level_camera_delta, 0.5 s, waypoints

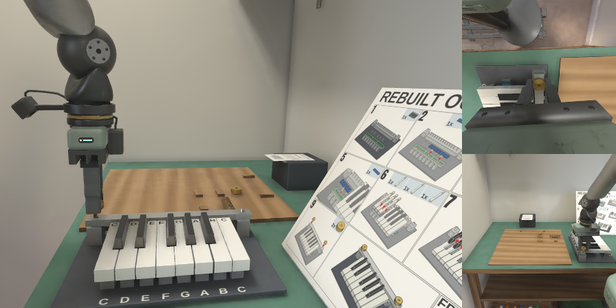R -205 186 489, 0 100 0, -27 0 96, 24. Base. Camera 262, 1 21 98, 100 -4 0

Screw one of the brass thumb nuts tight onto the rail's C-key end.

R501509500500500500476
